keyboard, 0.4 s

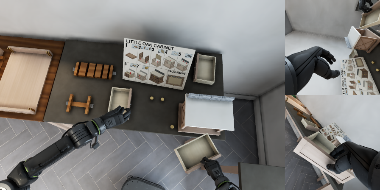R 321 1030 -5, -12 94 32, -35 -34 87, 11, tips 11 24 104, 20 48 105, 5 49 105, -8 36 47, -18 35 43. L -78 779 199, 23 71 66, -93 35 -5, 28, tips 13 -19 105, 20 -60 106, 5 -59 105, -8 -34 55, -18 -33 50. Base. Camera 2087, 1 94 33, 100 -1 0

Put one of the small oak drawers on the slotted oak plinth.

R> d16 f61 w17 e13 x11 L> x1
